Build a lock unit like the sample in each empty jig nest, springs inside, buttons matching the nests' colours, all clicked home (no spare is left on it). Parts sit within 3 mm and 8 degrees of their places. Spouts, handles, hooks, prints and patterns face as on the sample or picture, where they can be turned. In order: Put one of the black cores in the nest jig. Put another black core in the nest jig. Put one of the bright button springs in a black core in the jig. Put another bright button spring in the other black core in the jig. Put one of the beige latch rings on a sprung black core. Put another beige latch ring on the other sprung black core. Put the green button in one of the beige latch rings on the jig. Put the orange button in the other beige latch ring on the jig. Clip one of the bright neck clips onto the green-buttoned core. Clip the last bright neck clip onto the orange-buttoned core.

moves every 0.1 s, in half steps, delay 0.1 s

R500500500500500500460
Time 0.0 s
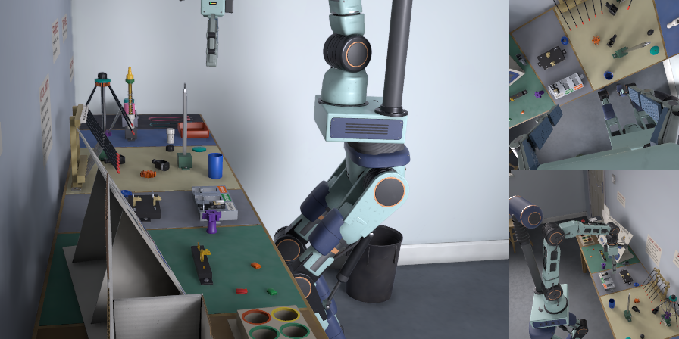C517 R475563683499600500496500600138e553471719

R493510505500504500460
R484526512500510500460
R473546522500518500460
R462566531500524500460
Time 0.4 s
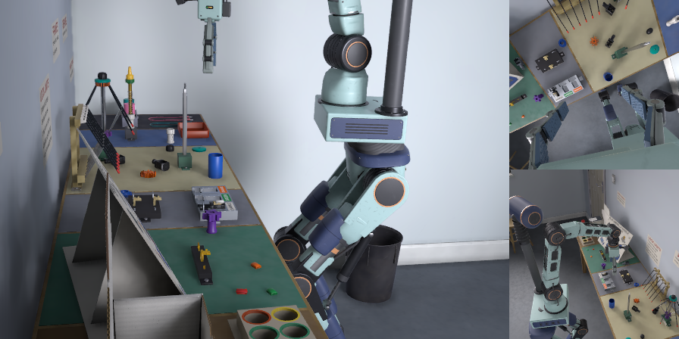C517 R473567685499600500501500600109e551471719

R456576536500528500460
R452580540500530500460
R452580540500530503470
R452582540500532503500
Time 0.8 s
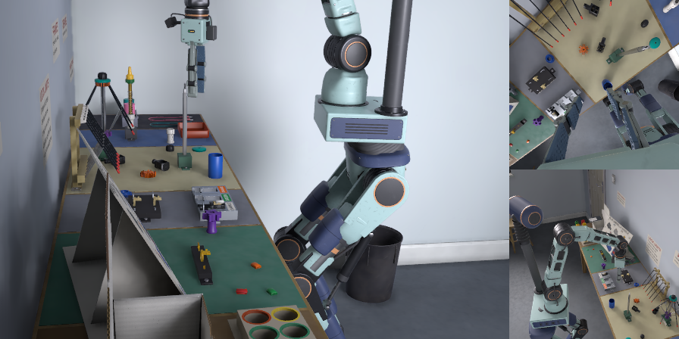C517 R463584693500600500522500597051e540474716

R453580539500530500500
R450582539500530500500
R450580539500530503500
R453578539500530503500
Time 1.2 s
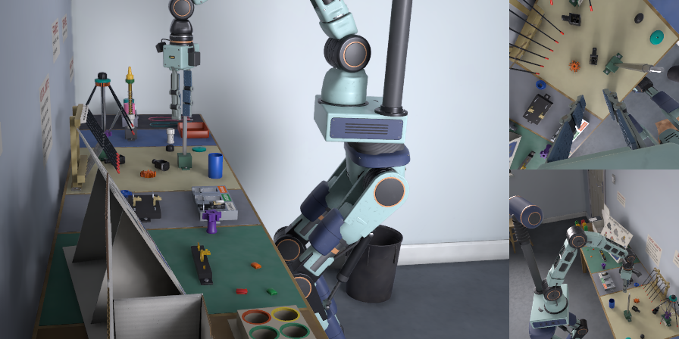C517 R453603701501600500545500589043e525481714

R453580539500532503500
R453580539500530503500
R457574534502526501500
R464568529500522500500
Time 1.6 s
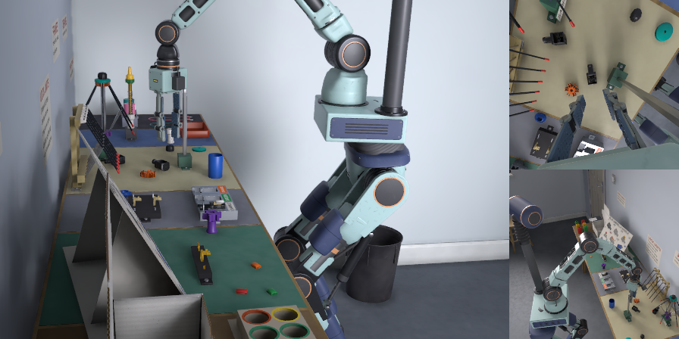C517 R442620710500600500564500577043e511492713

R474556520500516503500
R488540514500510503500
R496522505
R499510502
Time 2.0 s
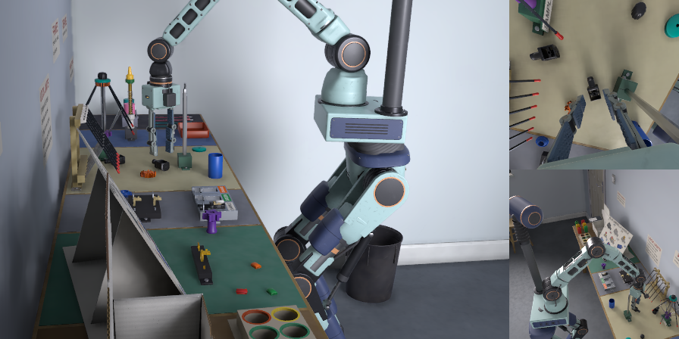C517 R438632714500600500572500569043e502501714

R500504500
hold
hold
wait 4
R501512498
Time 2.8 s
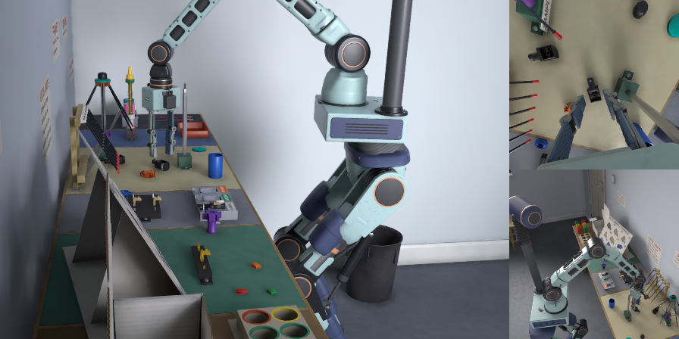C517 R438633714500600500572500569043e502501714

R504526495
R503530497
R501524498
R500514500
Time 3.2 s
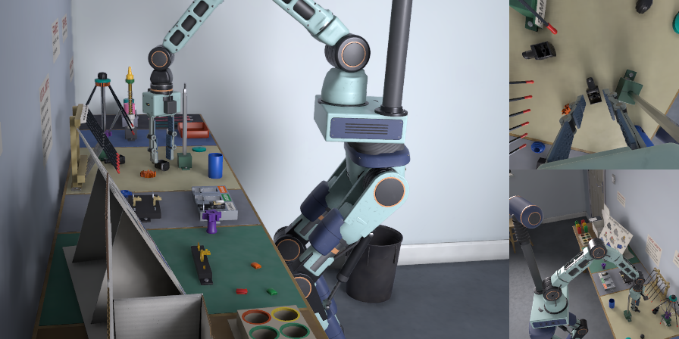C517 R438637713500600500572500569043e500504713

hold
R500500500
R500500500500500500474
hold
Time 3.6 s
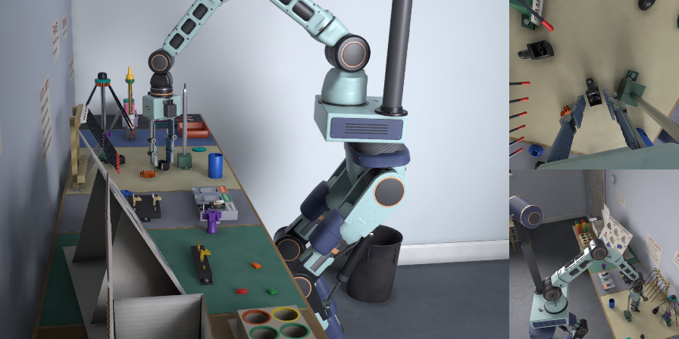C517 R438639713500600500572500569043e499505713

hold
hold
hold
hold
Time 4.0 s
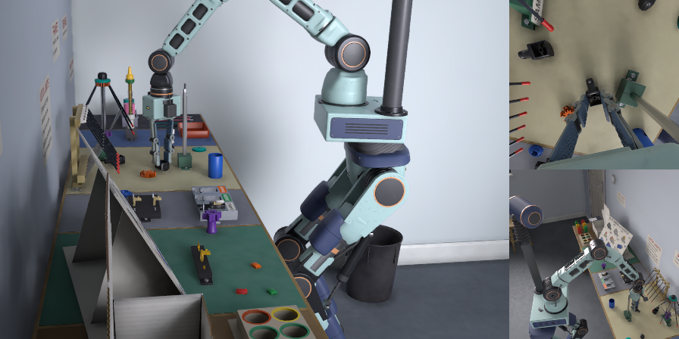C517 R438639713500600500572500569028e499505713

hold
hold
R500490500
R500478497
R505452485500496500500
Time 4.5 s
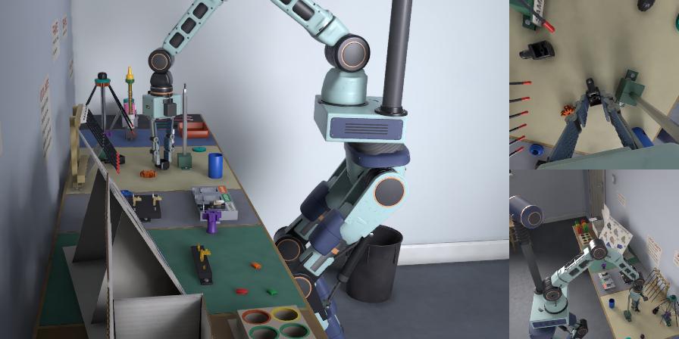C517 R438637713500600500572500569027e499504713

R513434469500490500500
R532444445502478501500
R545468420502468501500
R553488408502464501500
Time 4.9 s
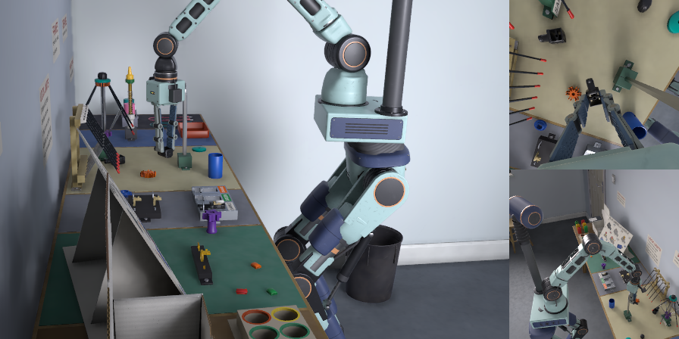C517 R443626704498600500563501578027e507496711

R554498407502464501500
R556502408502462501500
R556500408502462501500
R557500409500464500500
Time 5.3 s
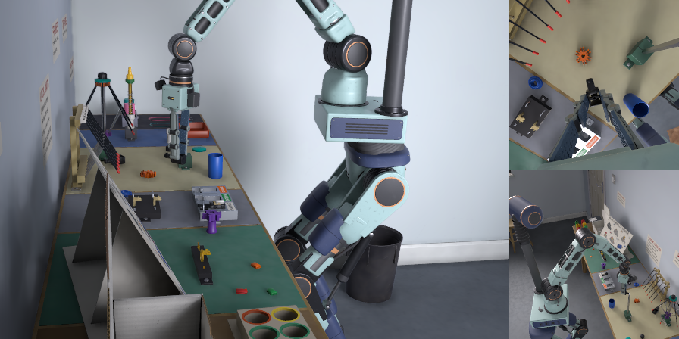C517 R455625683497600501538500592027e515492703

R556500408499464502500
R554500407499464502500
R554500407500464503500
R556502408500462503500
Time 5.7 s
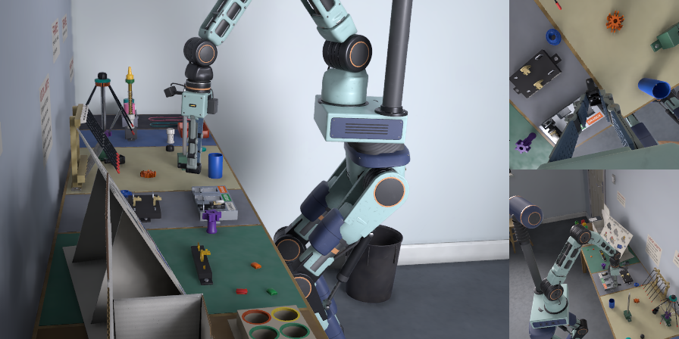C517 R467625663495600500512500599027e521490695

R555502410499464502500
R550510419499468502500
R541518432499472502500
R525526456499482502500
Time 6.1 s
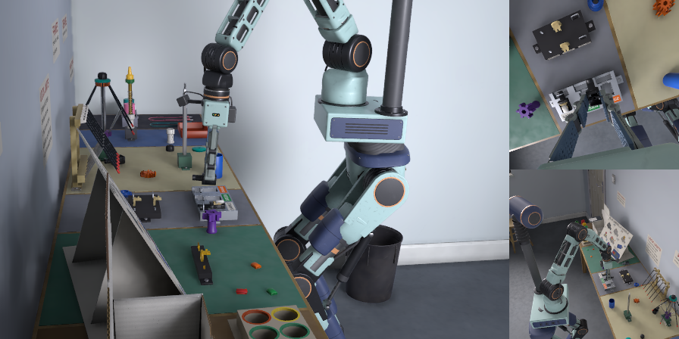C517 R479627644493600499485500599027e526491687

R510528482499492502500
R501520496
R500508500
R500502500
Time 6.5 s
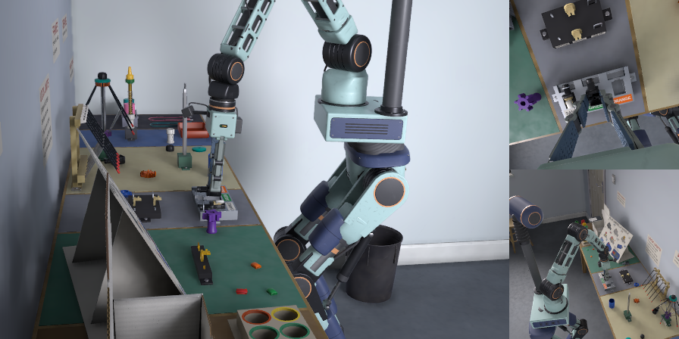C517 R481631640492600498479501598027e525494683

hold
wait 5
R500502500
R500506500
R500508500
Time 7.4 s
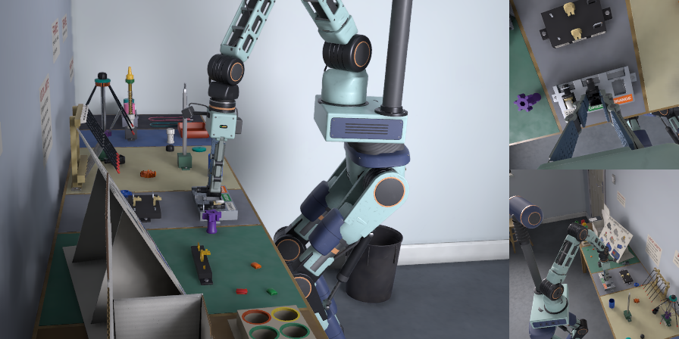C517 R481632640492600498479501598027e525494683

R503506500
R500506500501500498500
R497508500501500493500
R496510499501500490500
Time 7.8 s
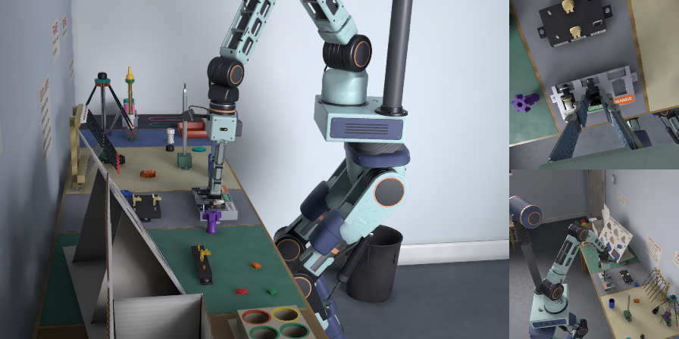C517 R481634640493600498479500598027e525495682

R497510500501500493500
R498510499
R500512500500500497500
R498510499
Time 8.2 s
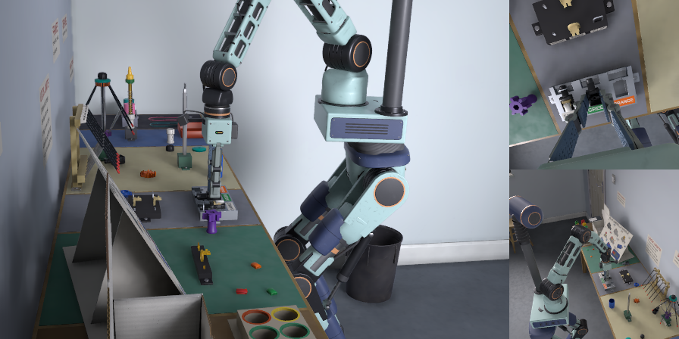C517 R481636640498600499479501598027e521498682

hold
R500500500
hold
hold
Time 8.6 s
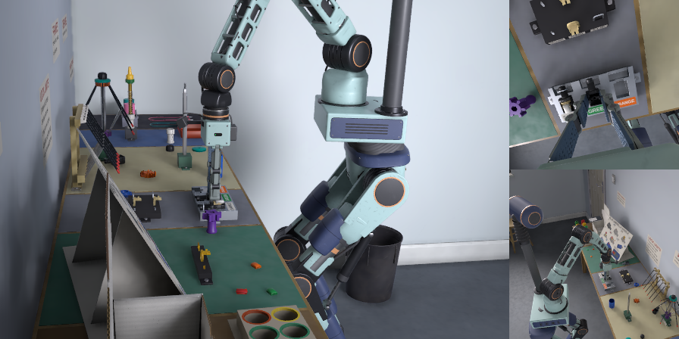C517 R481637640499600499479501598027e520499682

R500500500500500500510
hold
hold
hold
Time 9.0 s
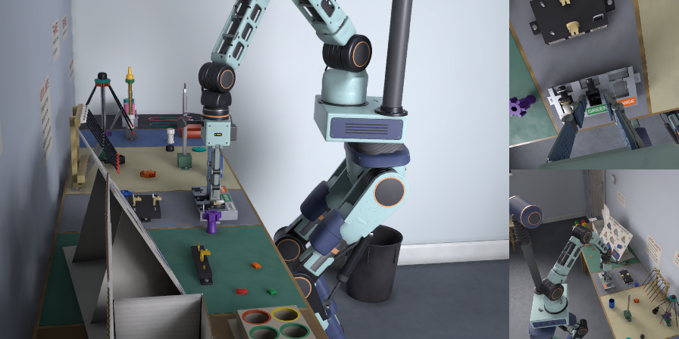C517 R481637640499600499479501598038e520499682

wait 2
R500484500
R496468505500498500500
R475470529503494500500
R450480555504490501504
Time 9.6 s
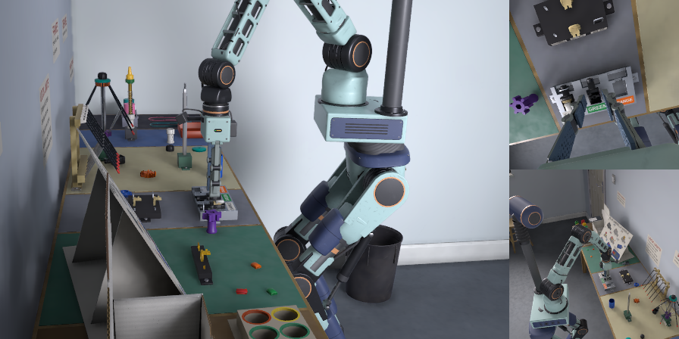C517 R480633640499600499479501598038e521497684

R436490571504488501500
R433498574504488501500
R432502576506488500500
R432500576506486500500
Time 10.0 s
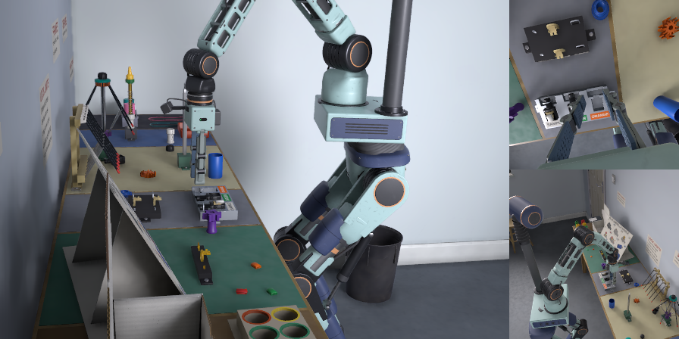C517 R468630654498600502471498596042e516496691

R433500574504486501500
R432500576505488504500
R432500576505488504500
R430500574506486502500
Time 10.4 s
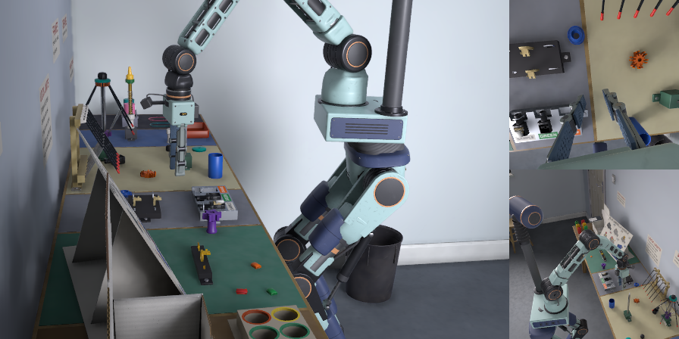C517 R453631671497600505461494592042e509499699

R430500574506486502500
R432500576506486502500
R432500576505488504500
R433500574503488503500
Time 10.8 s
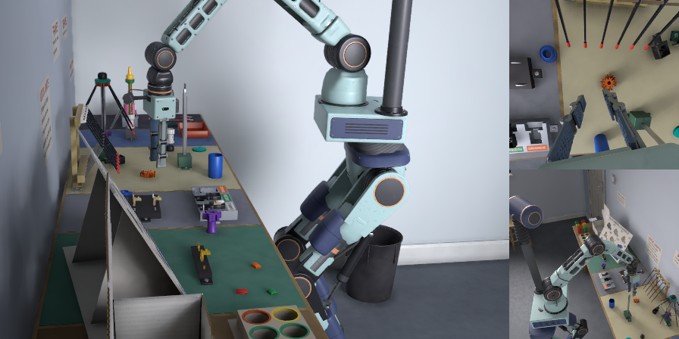C517 R437630688495600508452490587042e502503707

R432500576505486504500
R430500574505486504500
R430500574505486504500
R431502573505488504500
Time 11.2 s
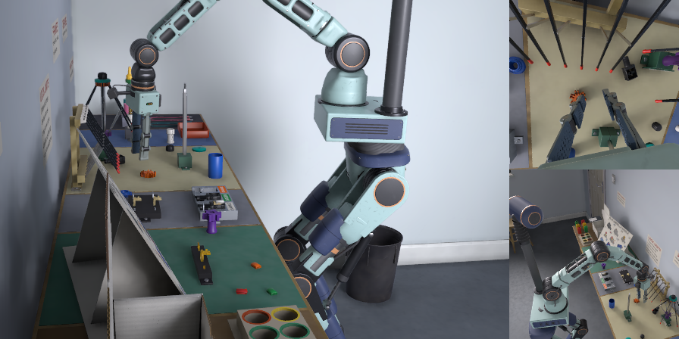C517 R422630705492599511444487581042e496508715

R438508565505490504500
R446514553503490503500
R459518536
R476520516500496503500
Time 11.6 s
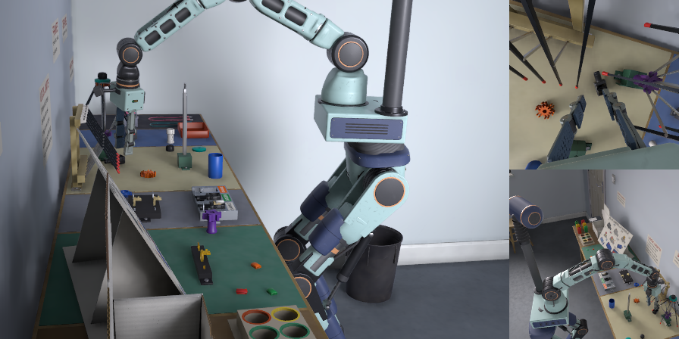C517 R408632719490599512437484576042e490517723

R489516504
R496508502
hold
hold
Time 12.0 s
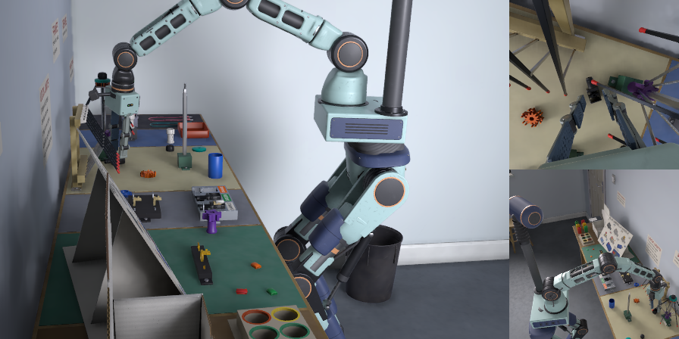C517 R405635722488599512436483575042e488521724

hold
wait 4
R500508500
R499516502
R499518502
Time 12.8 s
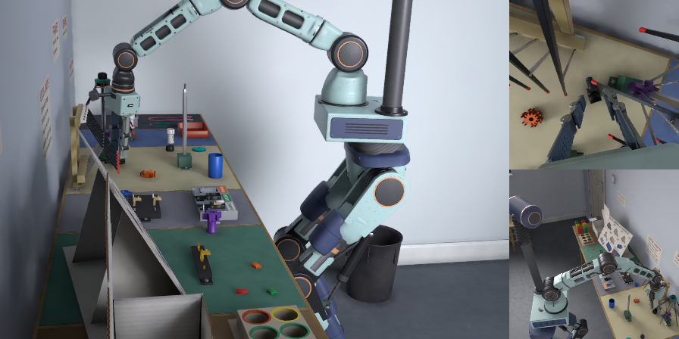C517 R405636722488599512436483575042e488521724

R499514502
R499508502
hold
hold
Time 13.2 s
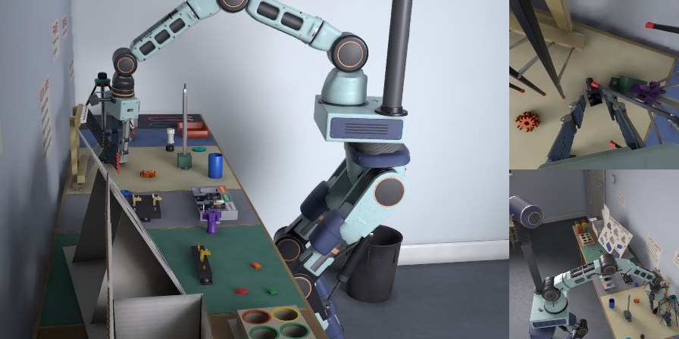C517 R404639722488599512436483575042e487523724

R500500500500500500476
hold
hold
hold
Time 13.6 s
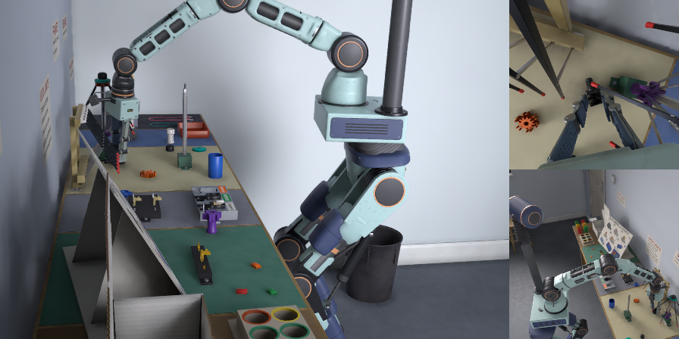C517 R404639722488599512436483575029e487523724

hold
hold
hold
hold
R504492498
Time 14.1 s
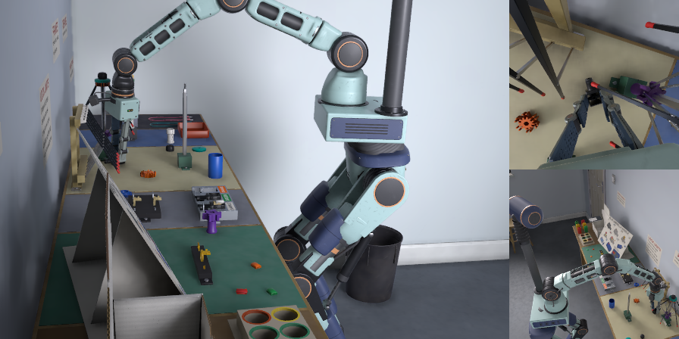C517 R404639722488599512436483575028e487523724

R511482499
R524470497500502500500
R538462493500506500500
R551464486500508500500
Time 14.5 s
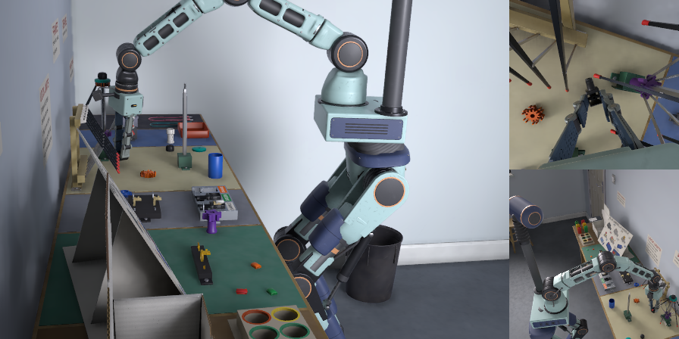C517 R408634722488598512437483576028e489519724

R558472479500508500500
R563480467500512500500
R566486454498514499500
R570490441498514499500
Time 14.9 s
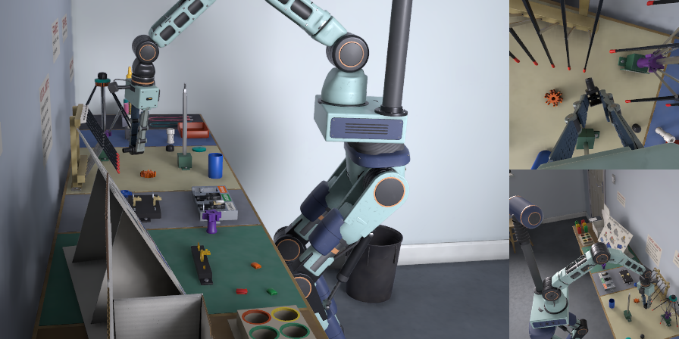C517 R421629715488598513443482580028e497506720

R570494431500514500500
R571496424499514502500
R571496424497514500500
R571496424498516499500
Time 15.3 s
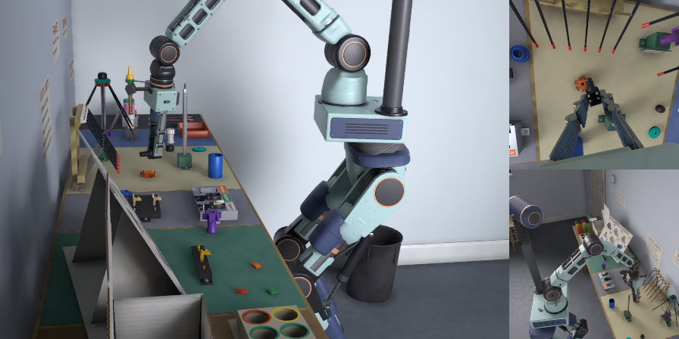C517 R437627700488598513452483586028e505498711

R571496421500516500500
R571498421499514502500
R571496424499514502500
R571496424499514502500
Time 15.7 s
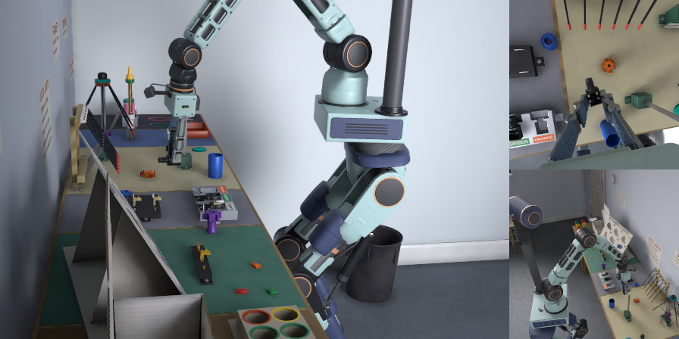C517 R453627682489598513462483591028e514493700

R571496421499514502500
R571498421500516500500
R570498423500516500500
R563508430499514502500
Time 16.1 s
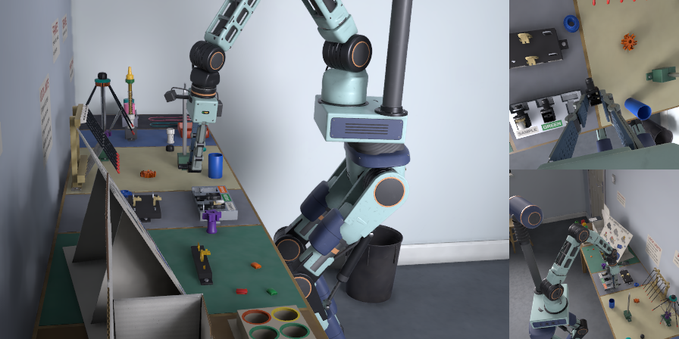C517 R469626665489598514474483595028e523491690

R554518444499510502500
R533526465497506500500
R514528483
R504522495
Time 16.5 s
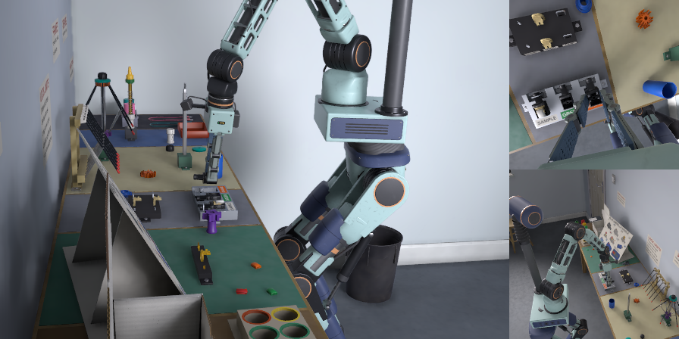C517 R479630655489598514480484597028e529493682

hold
R500502500500500500500
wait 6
R500502500
R500506500
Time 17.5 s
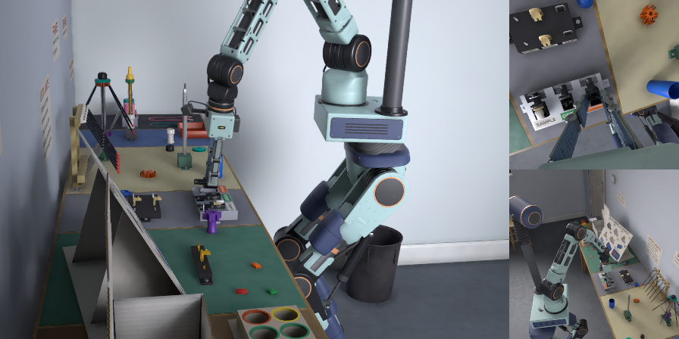C517 R479632654489598514480484597028e528494681

R500508500502502501500
R502508501
R500506500501500498500
R497508500501500493500
